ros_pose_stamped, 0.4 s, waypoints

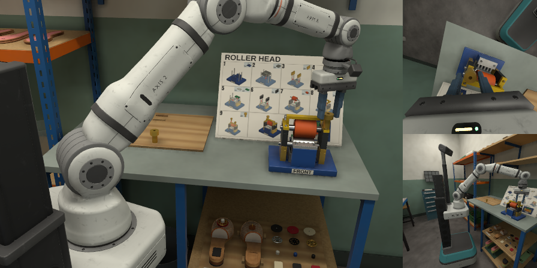R 579 -392 175, 0 0 -100, -66 75 0, 37. Base. Camera -446 -480 547, 83 38 -41, 42 -91 1
pose: {position: {x: 0.5792, y: -0.3918, z: 0.1749}, orientation: {x: 0.353, y: -0.936, z: 0.000, w: 0.001}}
gripper: {position: 0.0372}
base: {forward: 0.0000, left: 0.0000, turn_left: 0.000}

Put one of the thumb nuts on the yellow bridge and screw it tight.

pose: {position: {x: 0.5787, y: -0.3914, z: 0.1746}, orientation: {x: 0.733, y: -0.680, z: -0.003, w: -0.002}}
base: {forward: 0.0008, left: 0.0000, turn_left: 0.000}
